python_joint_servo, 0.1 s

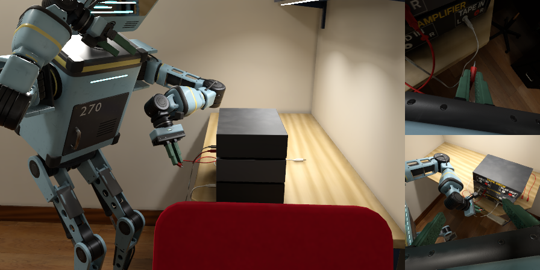R joints 116 42 -29 131 -75 90 20, 353 -106 447, 32 70 -63, 94 -33 12, 110. L joints 98 26 -91 128 -146 88 85, 441 22 73, 56 -20 -81, -29 -96 3, 11. Torso joints 391. Base. Camera 1164 -887 551, -53 78 -32, 83 56 -1
right.servo_j([2.018, 0.728, -0.511, 2.278, -1.301, 1.567, 0.355])
right.gripper.move(0.110)
left.servo_j([1.712, 0.449, -1.591, 2.233, -2.549, 1.538, 1.481])
left.gripper.move(0.011)
torso.move(0.391)
base.move(0.000, 0.000, 0.000)

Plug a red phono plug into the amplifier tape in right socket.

right.servo_j([2.016, 0.729, -0.510, 2.278, -1.301, 1.566, 0.354])
left.servo_j([1.687, 0.328, -1.571, 2.137, -2.588, 1.664, 1.611])
left.gripper.move(0.000)
